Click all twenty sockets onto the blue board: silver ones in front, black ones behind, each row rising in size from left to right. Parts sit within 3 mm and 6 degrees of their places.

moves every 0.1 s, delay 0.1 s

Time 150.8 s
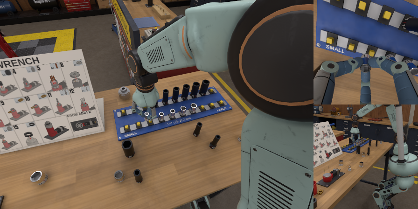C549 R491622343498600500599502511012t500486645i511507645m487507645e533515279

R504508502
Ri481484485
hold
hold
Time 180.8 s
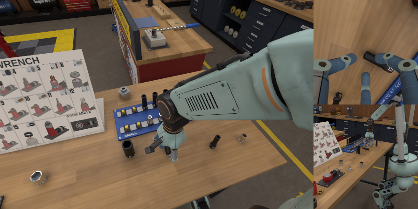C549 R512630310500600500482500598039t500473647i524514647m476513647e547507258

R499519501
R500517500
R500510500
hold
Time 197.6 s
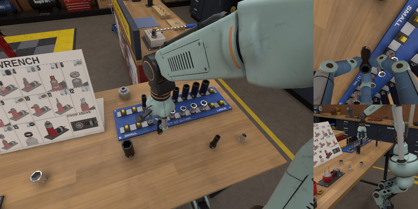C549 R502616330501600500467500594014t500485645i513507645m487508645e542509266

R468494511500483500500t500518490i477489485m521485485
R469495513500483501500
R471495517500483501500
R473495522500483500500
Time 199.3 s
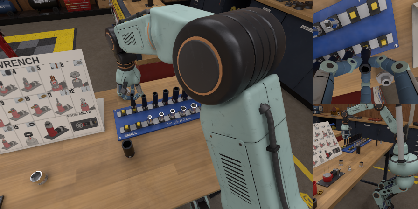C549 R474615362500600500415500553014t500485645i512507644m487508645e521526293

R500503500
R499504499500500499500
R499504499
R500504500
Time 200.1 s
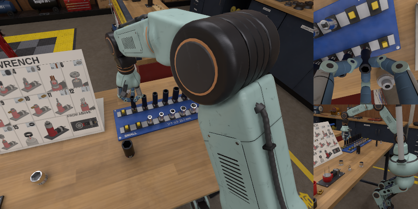C549 R473618361501600500415501553014t500485645i512507644m487508645e521527294

R500506500
R500507500
R500508500
R500509500
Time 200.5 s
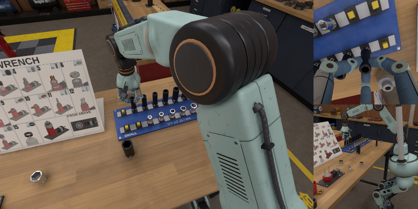C549 R473620362501600501415501553013t500485645i512507644m487507644e520527294

R499510501499500499500
R499511501
R500511500
R500513499i479488486m522487486
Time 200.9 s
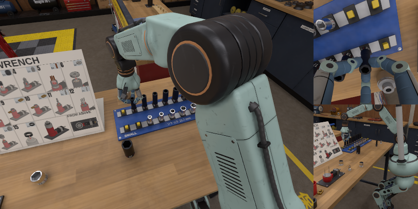C549 R473621362502600500415501553013t500485645i512507644m487507644e519528295

R499500501
hold
R500501500
hold
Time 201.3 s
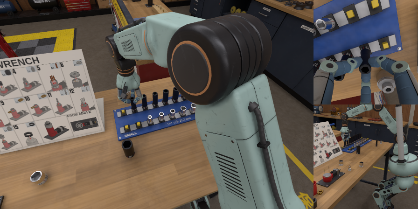C549 R473621362502600500415502553014t500485645i512506644m487508645e520528295

hold
hold
R500500499
R500498499
hold
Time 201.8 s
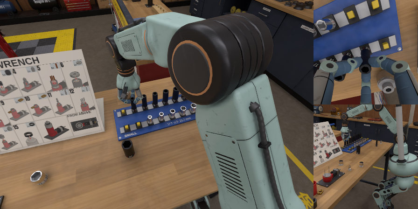C549 R473621361502600500415502553014t500485645i512506644m487508645e520528295

R500498500
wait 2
Rt500509495i488494493m512493493
R500497500500500501500t500501500i499500500m501500500
R500490499t500498500i502501500m498501500
R500481497t500496500i503502500m497502500
R495474488500499501500t500489500i510505500m490505500
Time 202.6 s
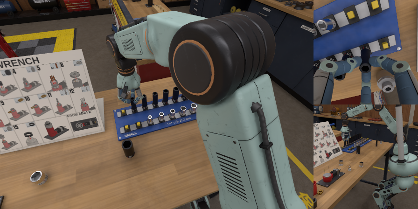C549 R473619361501600500415501553017t500483646i514507645m486509646e520527294

R489474476t500482501i516510501m483509500
R484483464500498501500m485508501
R481496456500497501500i510506501
R479505453500496500500
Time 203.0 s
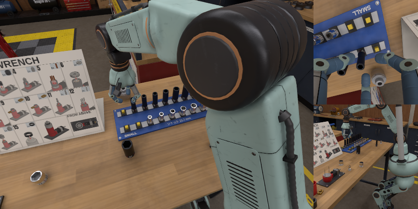C549 R469609352500600500414499551048t500467646i527515646m472516646e522522287

R479508454499496500500
R479509454499496500500t500499500
R480509454499496500500
R480509453499496500500i501501500
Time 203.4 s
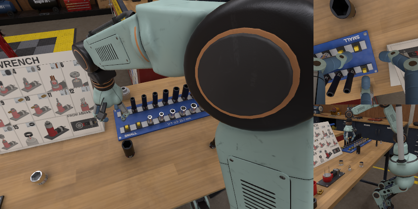C549 R460612332500600501411499546056t500464646i531517646m469518646e522518279

R479510453499497500500
R479510454499497501500
R479509454499496501500
R479509454500496500500
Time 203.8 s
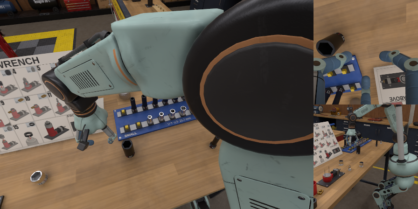C549 R451616312500600500409500542057t500464646i532518646m469518646e521516274

R479509454500496500500
R479509454499496501500
R480510454499496501500
R480510454499496500500
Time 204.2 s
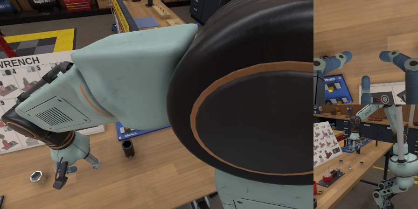C549 R442620291500600501407499536057t500464646i532518646m469518646e516516269

R479509454499497500500
R479509453499498500500
R480509455499498501500
R481509458
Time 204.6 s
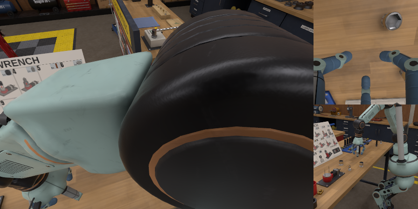C549 R433624271500600501405500532057t500464646i532518646m469518646e509518264

R484507465
R488505473
R492503482
R496502491
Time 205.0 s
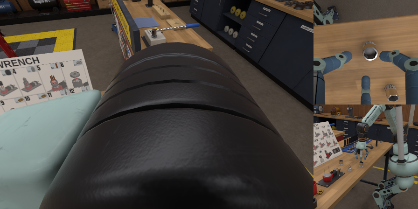C549 R426627256500600500405500531057t500464646i532518646m469518646e502521260

hold
hold
hold
R500507501t500511500i490495500m510494500
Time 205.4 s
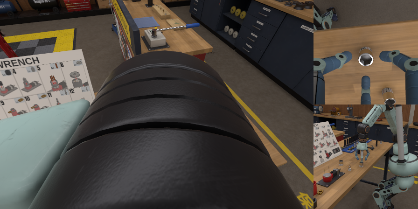C549 R425628253499600500405499531057t500464646i532518646m469518646e501522259

R499515501
R498518501t500512500i490494500m510494500
R499517501t500501500i499499500m501499500
R500510500t500507498i492495497m509495497
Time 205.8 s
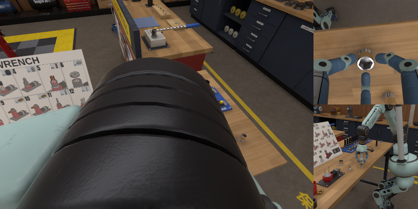C549 R425633254500600500405500531037t500474646i523514646m478513646e498523259

R500504500500500499500t500504500i497498500m504498500
Rm503498501
Rt500499500i501501501m500500501
Rt500509495i488493494m512493493
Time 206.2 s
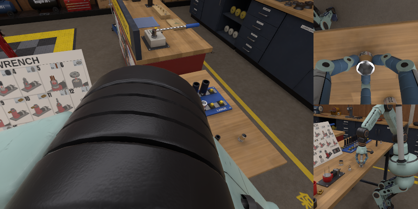C549 R425636254500600500405500531028t500478646i520511646m481511646e497524259

Rt500518491i478488487m522487486
Rt500519491i477487486m523486485
Rt500513494i484491491m517490490
Rt500513494
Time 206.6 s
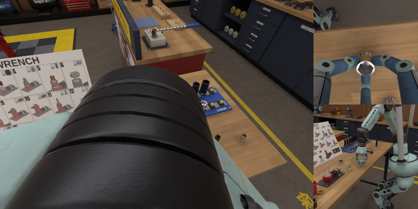C549 R425636254500600500405500531024t500480645i517510645m483510645e497524259

hold
R501499501t500514494i484490491m518490490
R504492503t500514493m519489489
R510484506i483489491
R524482514500500501500
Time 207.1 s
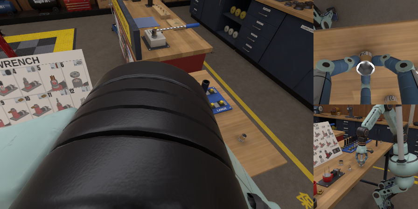C549 R426634255500600500405500531024t500480645i517510645m483510645e498524259

R536485522t500516492i482489489m521488487
R543488526500498500500t500518491i479487487m523487485
R546492527501497499500t500520489i476485484m526485482
R546494527501496500500t500521489i475485483m527484481
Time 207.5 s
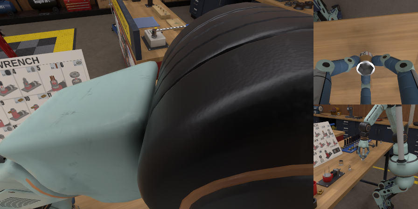C549 R441628264499600500404499529024t500480645i517510645m483510645e512516262

R547494528500495500500
R547494528500495499500
R546495528501495499500
R546495528501495499500
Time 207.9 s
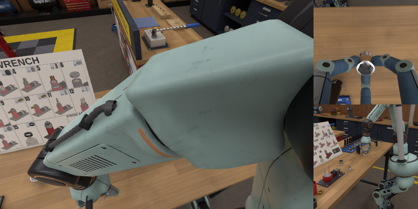C549 R462626276499600500403499522024t500480645i517510645m483509645e529511264

R547494529501495499500
R547494529500494499500
R546494528500494499500i477484484m525486482
R546494529501495499500
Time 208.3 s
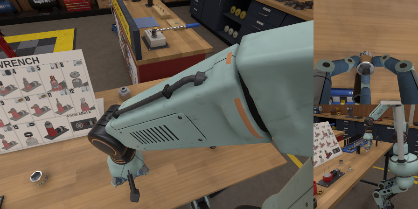C549 R482623288498600499401498514022t500480645i516511644m485508645e544507260

R546494531501495499500
R544495532501495498500
R542495534501495498500
R542494535501495499500i477483484
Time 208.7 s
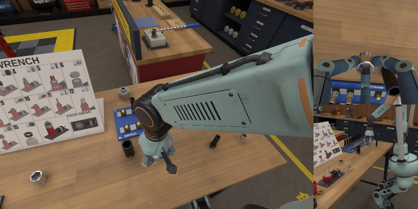C549 R501621301498600500400498507022t500480645i516510645m485509644e552506253

R541494536501495499500
R539494538501495499500
R538495540501494498500
R538495540501494498500
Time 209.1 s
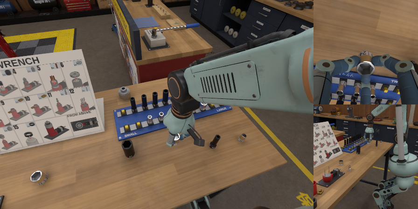C549 R518619317498600500400498499022t500480645i517510645m485509644e549506251

R538494540500495499500
R537494541500495499500
R537495541501495499500
R538495541501495499500
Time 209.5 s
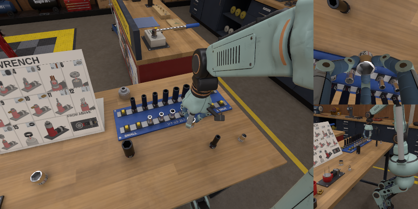C549 R535617334498600499400498491023t500480645i517510645m485509644e545507260

R537494540501495499500
R538495541501495499500
R537496541500496499500
R538499541t500522488i477483484
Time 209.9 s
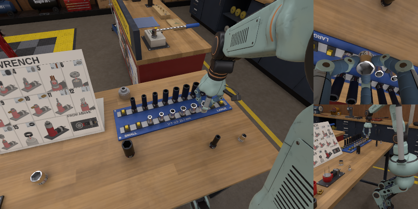C549 R551614351498600500401498484023t500480645i517510645m485509644e546510272

R536503539
R530513533501500499500
R523522525
R513523514
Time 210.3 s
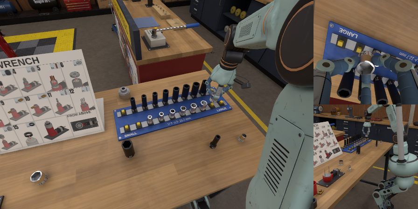C549 R565618366499600499402498483023t500480645i517509645m485509644e550517288

R504518505
R500510501
hold
R500500500
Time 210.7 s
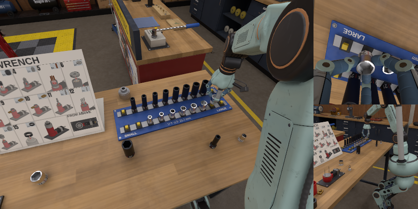C549 R567625369499600500402499483023t500480645i518509645m485510644e552520294

hold
R500500500i476485484m524483482
R500502500501501501500
R499504500501502501500
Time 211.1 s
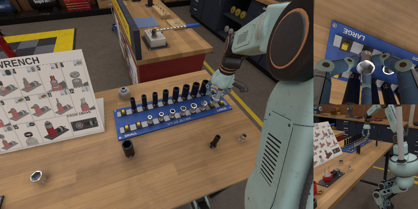C549 R567625369499600500401499483023t500480645i518509645m485510644e552520294

R499505500501502502500
R499506500502502502500
R500505500i475486484m523482482
R500505500
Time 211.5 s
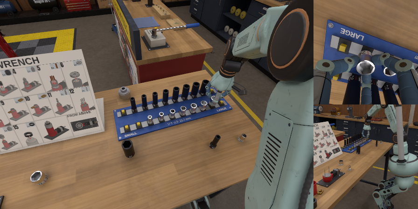C549 R567627369497600502401497486023t500480645i518509645m485510644e552520294

R500506500
R500507501
R500508502
R500508502
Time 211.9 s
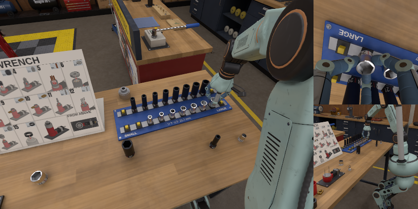C549 R567629369496600502401497486023t500480645i518509645m485510644e552521295

R500509502
R500511501i476486485m523481482
R500510502
R500500501i473486483m524485483
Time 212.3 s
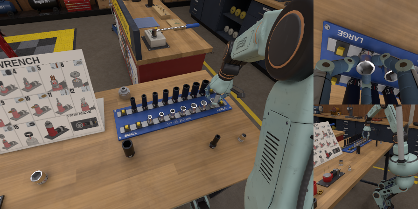C549 R567630369497600502401497486023t500480645i518509644m485510644e553521296

hold
hold
hold
hold
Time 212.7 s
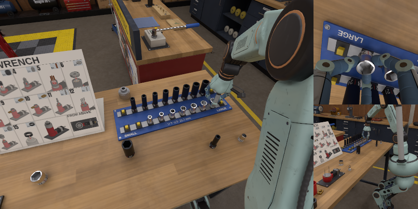C549 R567630368496600502401497486023t500480645i518509645m485510644e552521295

hold
R500499502
R500497502
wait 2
R500494502
R500490502
R500487501t500521489i473486482m524483482
R500486501
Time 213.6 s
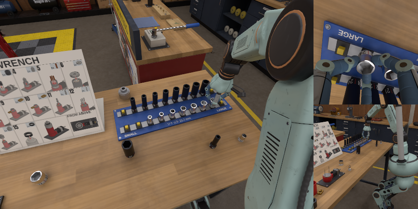C549 R567629368496600502401497486024t500480645i518509645m485511645e552521294

hold
hold
R500499500
hold
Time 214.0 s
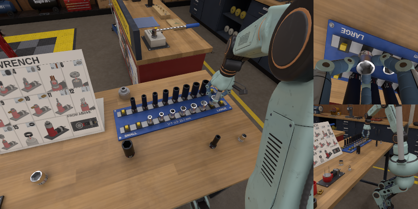C549 R567626369497600502401497486023t500480645i518509645m485510645e552520293

hold
hold
R500500500499500501500
R500501499
R500503498
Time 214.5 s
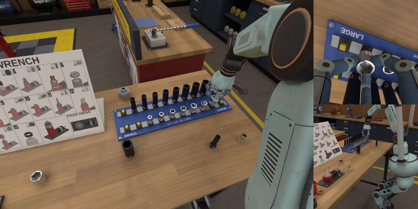C549 R567626369496600502401496486023t500480645i518509645m485510645e552520293

R500504499499499500500
R500505500
R500505500500500500500
R500505499
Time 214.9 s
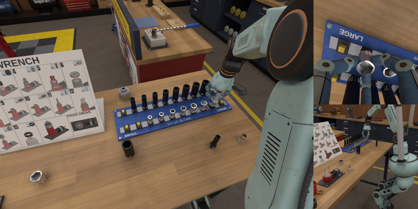C549 R567628368496600501401496485023t500480645i518509645m485510645e553521294

R500506500
R500508500
R499508500
R499509500
